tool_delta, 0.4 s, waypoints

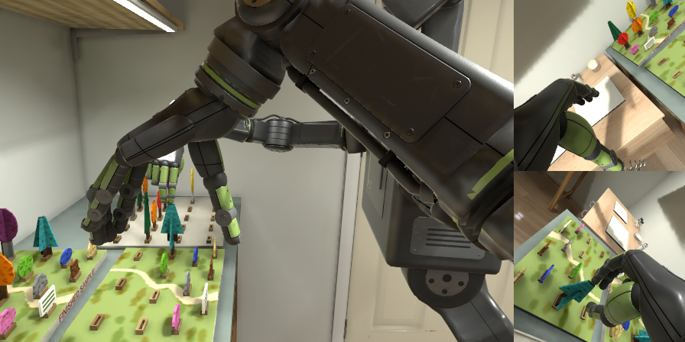R -202 274 846, -10 99 -14, 3 -14 -99, 27, tips 15 26 124, 24 68 125, 7 68 125, -10 40 66, -21 39 60. L -78 141 334, 0 100 0, 99 0 -13, 96, tips 15 12 123, 21 -106 124, 4 -106 125, -13 -107 122, -28 -104 102. Base. Camera 1282, 1 24 97, 100 -2 0

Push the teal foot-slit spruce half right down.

R502497524499500496499t500500500i500500500m500500500r500500499l501500500
